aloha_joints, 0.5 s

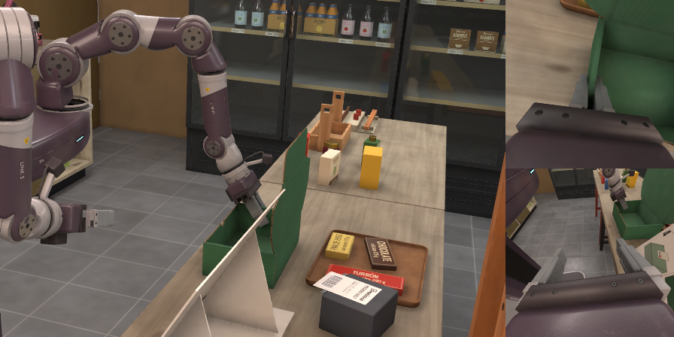R joints 45 49 18 124 -125 -62 163, 269 -168 1021, 11 93 -36, 99 -7 12, 94. L joints 15 60 18 94 154 28 6, 548 274 869, 57 -6 -82, -10 -99 -1, 13. Torso joints 816. Base. Camera 751 -1185 1510, -15 93 -32, 98 18 6
[0.266, 1.054, 0.309, 1.638, 2.686, 0.481, 0.099, 0.14, 0.794, 0.851, 0.315, 2.173, -2.173, -1.084, 2.837, 1.00, 0.816, 0.000, 0.000, 0.000]

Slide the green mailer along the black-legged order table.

[0.348, 1.077, 0.272, 1.608, 2.539, 0.449, 0.173, 0.06, 0.794, 0.851, 0.315, 2.173, -2.173, -1.083, 2.836, 1.00, 0.816, 0.000, 0.000, 0.000]
